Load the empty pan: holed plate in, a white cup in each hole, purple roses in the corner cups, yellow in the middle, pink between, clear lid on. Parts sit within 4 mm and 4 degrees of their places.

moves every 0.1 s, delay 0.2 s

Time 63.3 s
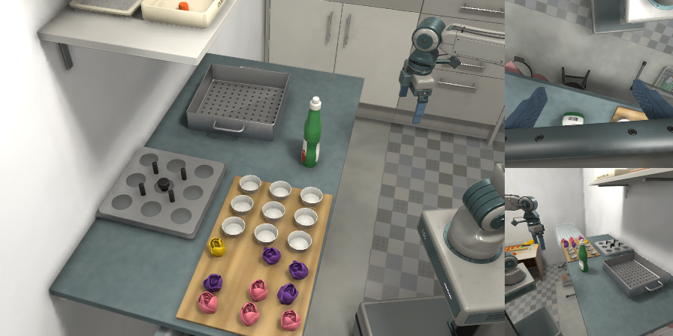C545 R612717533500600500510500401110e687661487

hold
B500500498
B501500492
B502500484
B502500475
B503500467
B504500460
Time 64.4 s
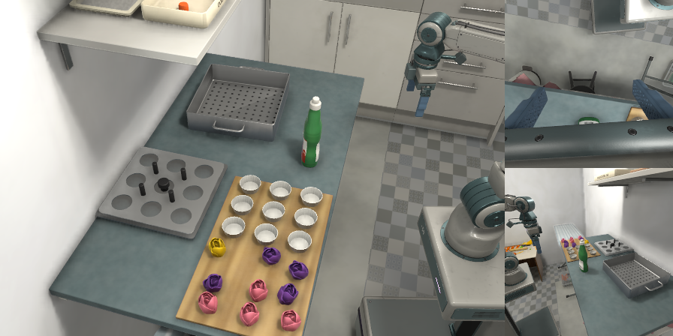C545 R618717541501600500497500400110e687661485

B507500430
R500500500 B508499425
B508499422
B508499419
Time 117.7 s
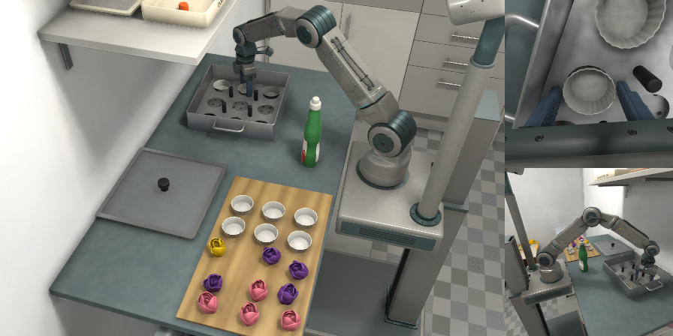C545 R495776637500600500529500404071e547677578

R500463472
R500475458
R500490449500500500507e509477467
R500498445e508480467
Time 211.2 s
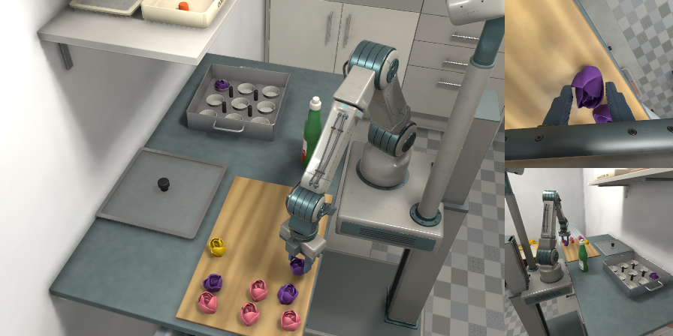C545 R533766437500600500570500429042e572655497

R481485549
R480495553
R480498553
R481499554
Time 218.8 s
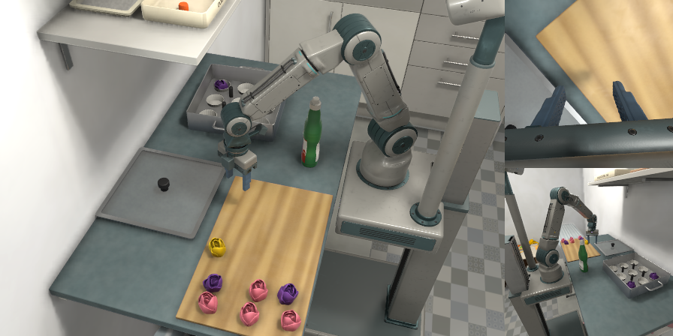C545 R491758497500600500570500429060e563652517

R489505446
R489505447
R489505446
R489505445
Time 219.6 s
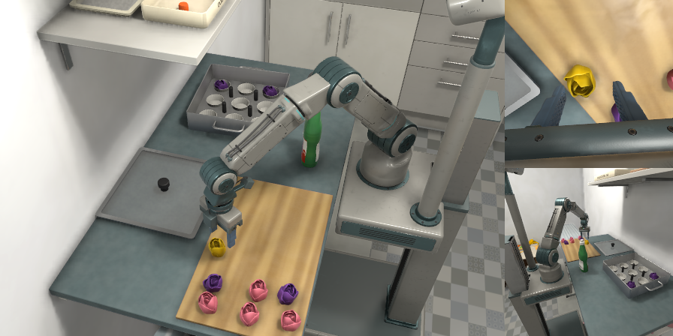C545 R482762450500600500570500429060e550668494

R492504461
R496502478
hold
hold
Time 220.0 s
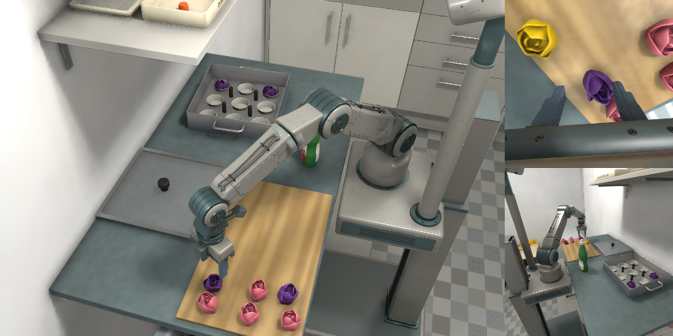C545 R478764430500600500570500429060e545682483

hold
R499508498500500500497
R498515496500500500496
R498516497
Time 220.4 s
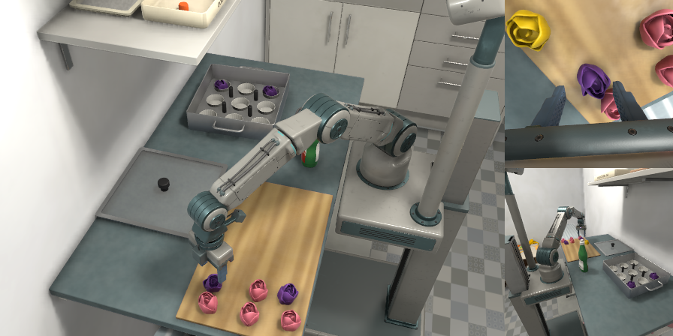C545 R478765428500600500570500429060e544683482

R499512499500500500497
R500509500
R500506500500500500497
hold
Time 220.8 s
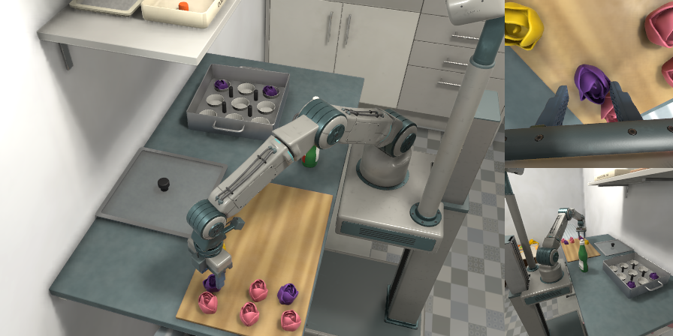C545 R477771427500600500570500429053e543686481

R501500500500500500497
hold
hold
R500500501
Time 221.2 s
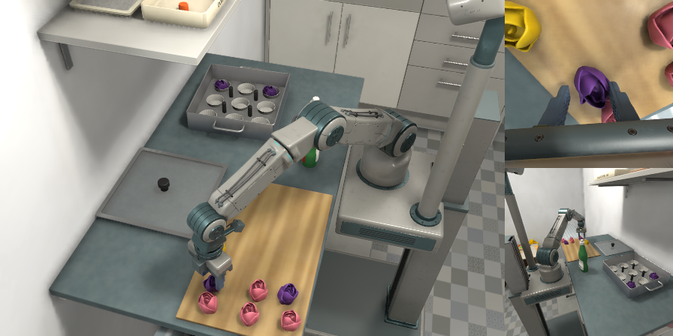C545 R477772427500600500570500429048e542687480

R500500501500500500497
R500500501500500500496
hold
hold
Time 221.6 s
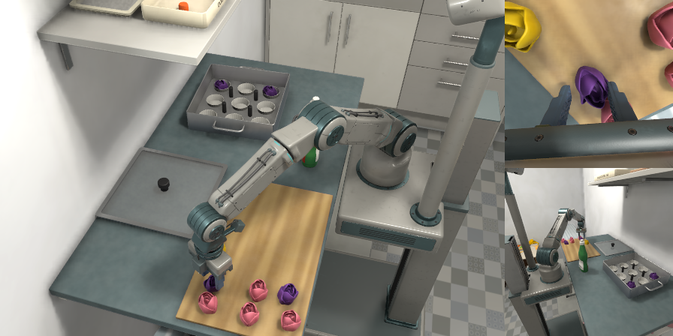C545 R477772427500600500570500429044e543687480

hold
R500500500500500500497
R500500500500500500496
hold
hold
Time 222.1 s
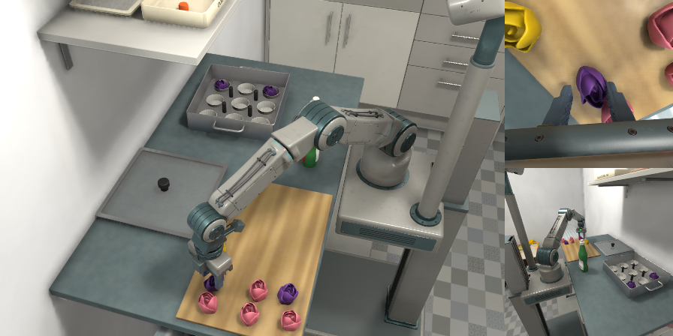C545 R477772427500600500570500429041e543687480

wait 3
R500497500
R500485500
R500470503
R499459512
R498457524
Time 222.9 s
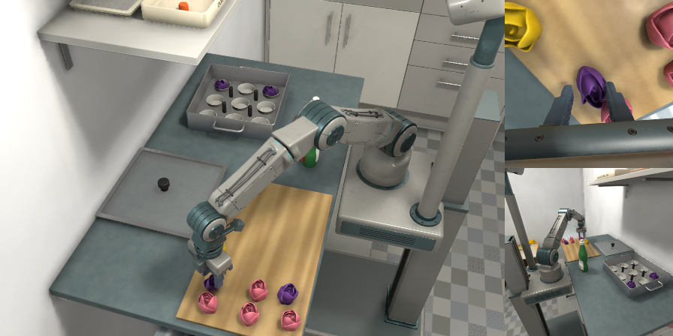C545 R477770427500600500570500429040e543686481

R497469538
R497483549e510473525
R496494555
R495498556
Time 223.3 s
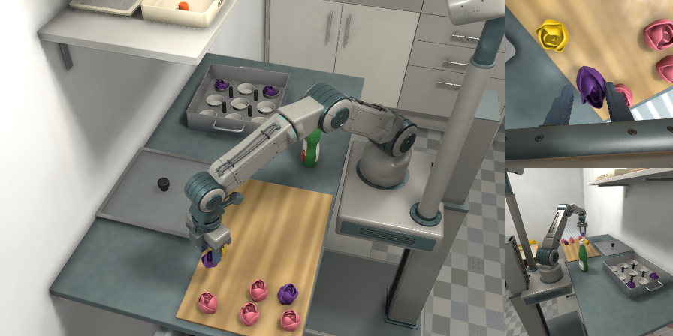C545 R476754436500600500570500429040e546676488

R495500557
R495500557
R496499556
R495499555
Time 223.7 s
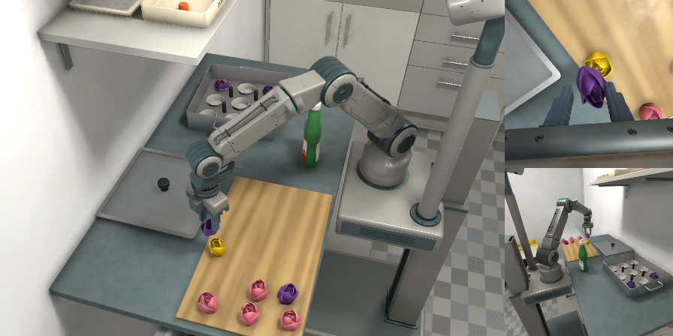C545 R474753460500600500570500429040e549667499

R495500556
R495500556
R496499556
R496499556
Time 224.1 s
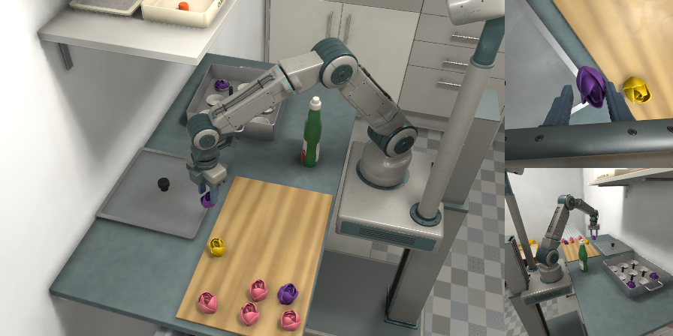C545 R472753483500600500570500429040e550662510

R495500556
R495500556
R496500556
R496500556
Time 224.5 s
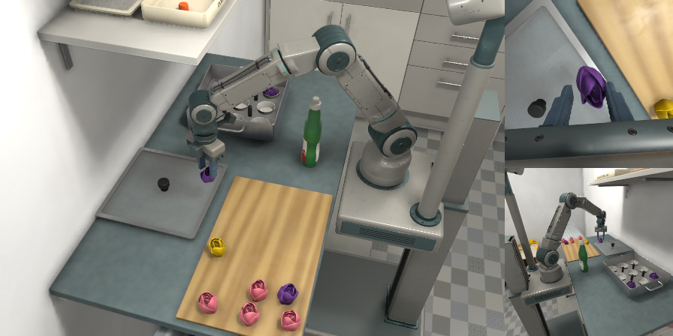C545 R470752507500600500570500429040e551660520

R495500556e496502517
R495500556501500500500
R496499555
R496499556
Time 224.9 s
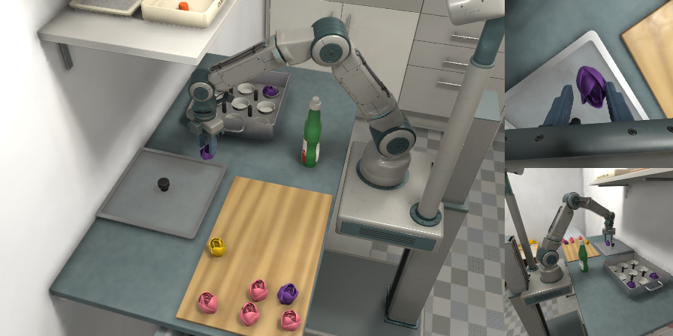C545 R468752531500600500570500429040e549660529

R495499556
R495500556
R496500556
R496500556
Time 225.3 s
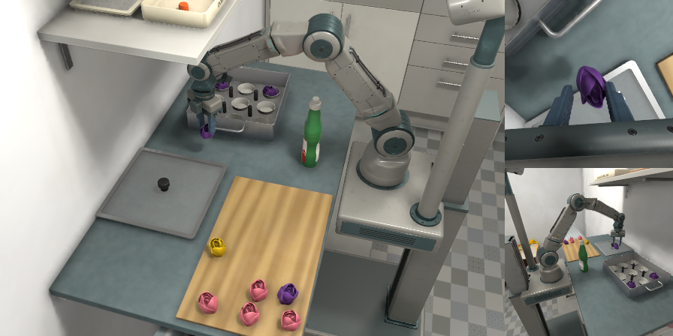C545 R465752555500600500570500429040e546662538

R495500555
R495500554
R496500549
R497500541
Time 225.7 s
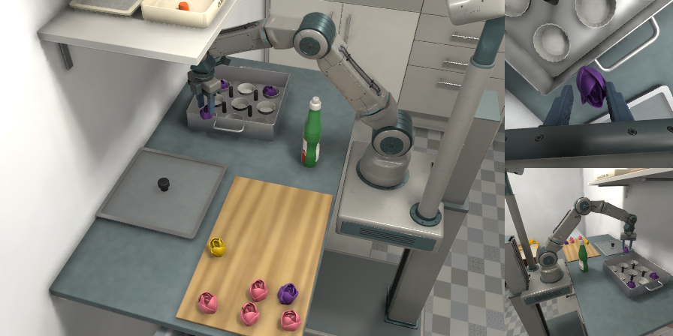C545 R463752579500600500570500429040e542667549

R498499523
hold
R500499500
hold
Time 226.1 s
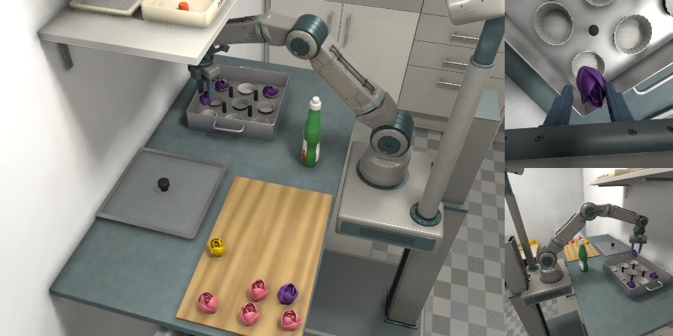C545 R462753596500600500570500429040e539673557

hold
hold
R500514499
R501528499
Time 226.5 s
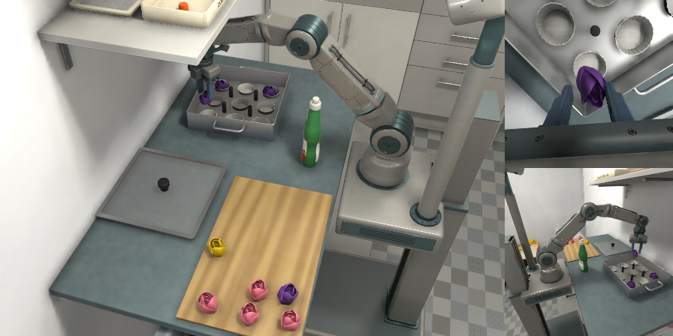C545 R462752596500600500570500429040e539673557

R501537500
R500536500
R500531500e491510500
R500523500
